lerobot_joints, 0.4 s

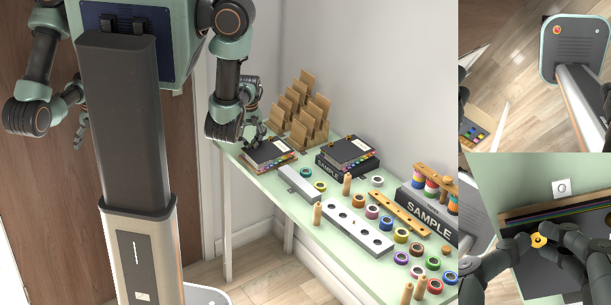R joints -6 -5 93 -8 -86 54, 384 -216 60, 2 -4 -100, 59 -81 5, 6, tips 0 -12 144, 12 12 146, -12 11 146. L joints -53 1 136 0 -83 90, 139 243 138, -1 1 -100, -2 -100 -1, 126, tips 0 75 145, 12 -74 147, -12 -74 147. Torso joints 911. Base. Camera -1226 -571 1206, 78 21 -58, 25 -97 -2
{"right_j1.pos": -6.2, "right_j2.pos": -5.3, "right_j3.pos": 93.4, "right_j4.pos": -7.6, "right_j5.pos": -85.9, "right_j6.pos": 53.8, "right_grip.pos": 5, "right_thumb_x.pos": 0.0, "right_thumb_y.pos": -11.5, "right_thumb_z.pos": 144.5, "right_index_x.pos": 11.5, "right_index_y.pos": 11.8, "right_index_z.pos": 145.9, "right_middle_x.pos": -11.5, "right_middle_y.pos": 11.2, "right_middle_z.pos": 146.0, "left_j1.pos": -53.1, "left_j2.pos": 1.3, "left_j3.pos": 135.6, "left_j4.pos": 0.3, "left_j5.pos": -82.8, "left_j6.pos": 89.8, "left_grip.pos": 100, "left_thumb_x.pos": 0.0, "left_thumb_y.pos": 75.1, "left_thumb_z.pos": 145.4, "left_index_x.pos": 11.5, "left_index_y.pos": -74.1, "left_index_z.pos": 146.5, "left_middle_x.pos": -11.5, "left_middle_y.pos": -74.1, "left_middle_z.pos": 146.5, "t1.pos": 910.6, "forward.pos": 0.0, "left.pos": 0.0, "turn_left.pos": 0.0}

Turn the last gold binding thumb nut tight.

{"right_j1.pos": -4.1, "right_j2.pos": -5.5, "right_j3.pos": 91.2, "right_j4.pos": -8.3, "right_j5.pos": -88.0, "right_j6.pos": 104.1, "right_grip.pos": 0, "right_thumb_x.pos": 0.0, "right_thumb_y.pos": -0.7, "right_thumb_z.pos": 140.0, "right_index_x.pos": 11.5, "right_index_y.pos": 2.8, "right_index_z.pos": 142.2, "right_middle_x.pos": -11.5, "right_middle_y.pos": 3.9, "right_middle_z.pos": 143.2, "left_j1.pos": -53.1, "left_j2.pos": 1.3, "left_j3.pos": 135.6, "left_j4.pos": 0.2, "left_j5.pos": -82.9, "left_j6.pos": 89.8, "left_grip.pos": 100, "left_thumb_x.pos": 0.0, "left_thumb_y.pos": 75.2, "left_thumb_z.pos": 145.4, "left_index_x.pos": 11.5, "left_index_y.pos": -74.1, "left_index_z.pos": 146.5, "left_middle_x.pos": -11.5, "left_middle_y.pos": -74.1, "left_middle_z.pos": 146.5, "t1.pos": 910.5, "forward.pos": 0.0, "left.pos": -0.1, "turn_left.pos": 0.0}
